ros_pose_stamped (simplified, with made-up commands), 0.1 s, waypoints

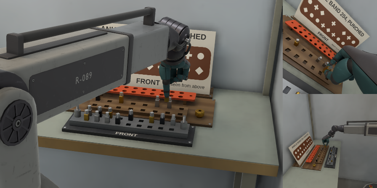R 786 105 79, 0 0 -100, 93 37 0, 0, tips 15 39 121, 16 61 122, 7 33 79, -8 29 71, -16 30 61. Base. Camera -280 -465 604, 78 48 -41, 53 -84 3
pose: {position: {x: 0.7857, y: 0.1049, z: 0.0791}, orientation: {x: -0.562, y: -0.827, z: -0.001, w: 0.000}}
gripper: {position: 0.0000}
thumb: {thumb_x: 0.0151, thumb_y: 0.0385, thumb_z: 0.1214}
index: {index_x: 0.0164, index_y: 0.0607, index_z: 0.1219}
middle: {middle_x: 0.0069, middle_y: 0.0332, middle_z: 0.0786}
ring: {ring_x: -0.0080, ring_y: 0.0292, ring_z: 0.0705}
little: {little_x: -0.0163, little_y: 0.0299, little_z: 0.0612}
base: {forward: 0.0000, left: 0.0000, turn_left: 0.000}

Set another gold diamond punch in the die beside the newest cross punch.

pose: {position: {x: 0.7556, y: 0.1148, z: 0.1010}, orientation: {x: -0.562, y: -0.827, z: -0.001, w: 0.000}}
gripper: {position: 0.0005}
thumb: {thumb_x: 0.0162, thumb_y: 0.0494, thumb_z: 0.1167}
index: {index_x: 0.0169, index_y: 0.0499, index_z: 0.1192}
middle: {middle_x: 0.0069, middle_y: 0.0322, middle_z: 0.0746}
ring: {ring_x: -0.0080, ring_y: 0.0282, ring_z: 0.0665}
little: {little_x: -0.0155, little_y: 0.0304, little_z: 0.0597}
